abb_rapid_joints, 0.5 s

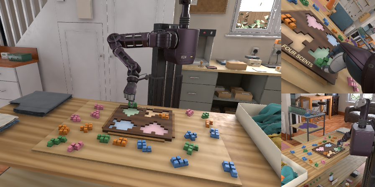R joints 91 128 -132 138 15 -47 77, 206 -417 57, 0 0 -100, 82 -57 0, 16, tips 13 19 104, 12 57 105, 5 38 53, -8 34 48, -18 33 44. Torso joints 697. Base. Camera 992 -727 444, -85 39 -36, 41 91 3
MoveAbsJ [90.6,127.7,-132.5,137.6,15.3,-47.2,76.9], vmax, fine, tool0;
g_MoveTo 16.4;
Set_thumb [12.7,18.7,104.3];
Set_index [12.4,57.5,105.4];
Set_middle [5.5,38.0,52.7];
Set_ring [-8.0,34.3,48.1];
Set_little [-17.8,33.5,43.9];
Set_torso [697.1];
Set_base [0.0,0.0,0.0];

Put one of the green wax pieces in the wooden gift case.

MoveAbsJ [90.9,127.2,-132.6,137.2,15.4,-47.2,77.1], vmax, fine, tool0;
g_MoveTo 1.0;
Set_thumb [13.6,30.0,102.1];
Set_index [14.4,46.9,102.7];
Set_middle [5.5,37.5,53.3];
Set_ring [-8.1,34.0,48.3];
Set_little [-17.5,33.5,43.9];
